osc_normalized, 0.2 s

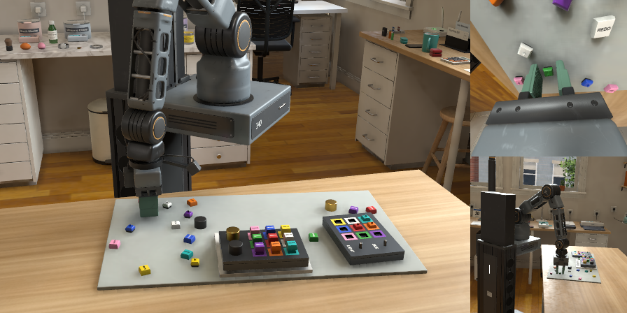R 54 -364 825, 0 0 -100, 59 -81 0, 27. Base. Camera 664 -1268 1392, -38 84 -38, 91 41 1

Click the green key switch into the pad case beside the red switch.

[0.000, 0.000, 0.000, 0.002, 0.000, -0.014, 0.99, 0.000, 0.000, 0.000]
